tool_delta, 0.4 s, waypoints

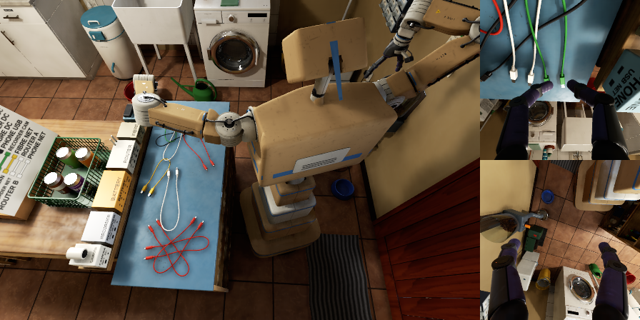R 593 784 850, 0 100 0, -97 0 -24, 126, tips 0 -74 146, 0 74 147. L -419 1002 823, -1 96 28, -100 1 -6, 22, tips 0 20 146, 0 -19 147. Base. Camera 1077, -3 88 48, 100 3 0

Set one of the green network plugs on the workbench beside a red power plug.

R500500500500500500500 L497507506497498495499t500500500i500500500 B500500500
